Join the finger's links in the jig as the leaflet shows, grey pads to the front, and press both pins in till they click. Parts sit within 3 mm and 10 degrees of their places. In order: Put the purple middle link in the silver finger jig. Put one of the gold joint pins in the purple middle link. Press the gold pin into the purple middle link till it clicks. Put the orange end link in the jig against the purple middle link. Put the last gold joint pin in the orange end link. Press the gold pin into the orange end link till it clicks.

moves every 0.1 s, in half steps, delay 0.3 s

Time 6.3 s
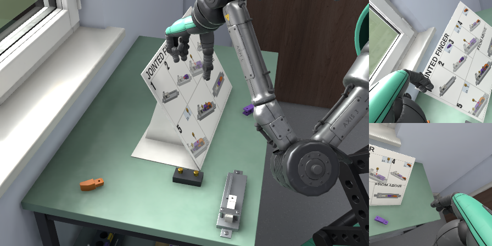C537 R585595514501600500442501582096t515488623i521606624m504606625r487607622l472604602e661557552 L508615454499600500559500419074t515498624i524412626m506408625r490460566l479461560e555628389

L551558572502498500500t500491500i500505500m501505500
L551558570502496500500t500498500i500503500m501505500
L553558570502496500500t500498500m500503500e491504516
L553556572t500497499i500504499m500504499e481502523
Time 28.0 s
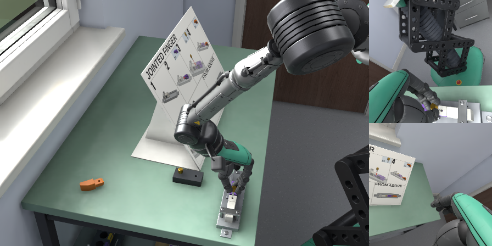C537 R585595514501600500442501582096t515488623i521606624m504606625r487607622l472604602e661558552 L531677424500600500406500465002t515463624i525446626m506446625r490457556l478458551e544564387

L500508500
L498508500
L498510502t502488496
L498510502i497509497
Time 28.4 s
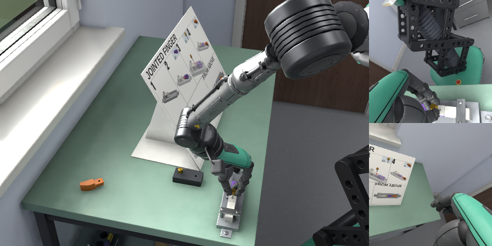C537 R585595514501600500442501582096t515488623i521606624m504606625r487607622l472604602e661558552 L531679424500600499406500465002t515463624i524446626m506447625r490457556l478458551e544565387

L498510500t502487496m500504499
Li497510497
L500504500m500504498
Li497511496
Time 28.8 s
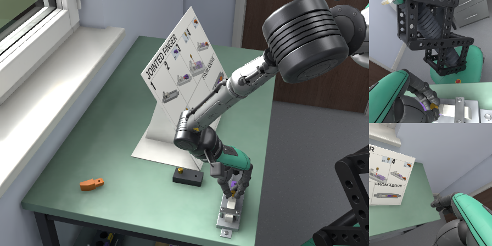C537 R585595514501600500442501582096t515488623i521606624m504606625r487607622l472604602e661558552 L531681424501600499406500465002t515463624i525446626m506447624r490457556l478458551e543567387

hold
hold
L500500500
hold
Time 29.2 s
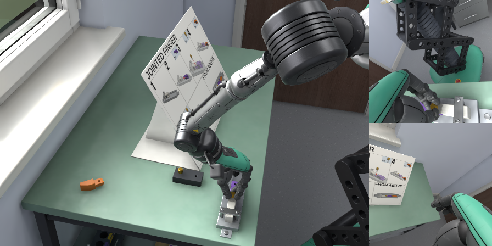C537 R585595514501600500442501582096t515488623i521606624m504606625r487607622l472604602e661558552 L531681424501600499406500465002t515463624i525446626m506447625r490457556l478458551e543568387

hold
hold
L500500500
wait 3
Lt502490497i498507497m500503499
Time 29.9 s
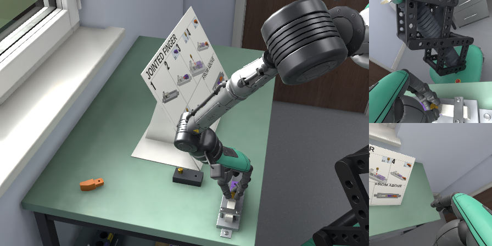C537 R585595514501600500442501582096t515488623i521606624m504606625r487607622l472604602e661558552 L531681424500600499406500465002t515463625i525446626m506446625r490457556l478458551e543568387

Lt501497499i499502499m500501500
Lt500501500i500499500m500499500
Lt500501500i500499500m500499500
Lt500502500i500499500m500498500
Lt500502500i499498500m500497500
Lt500505500i500493500m500493500r500501502l500501501
Lt500504500i500491499m500492500r500503503
Lt501501500i499494499m500495501r500500505l501502505
Li499498499m500499500r500501504l501501504
L500498500i499501500r500500507l501502504
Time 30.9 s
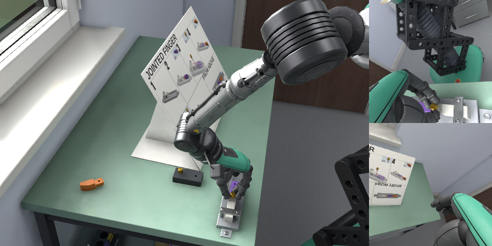C537 R585595514501600500442501582096t515488623i521606624m504606625r487607622l472604602e661558552 L531681424500600500406500465010t514467625i524442626m506443625r490458556l478459551e543568387

L500488500i500502500m500501500r500501505l501502503
L500480502r500500504l501501503
L508480504
L516484505r500500501
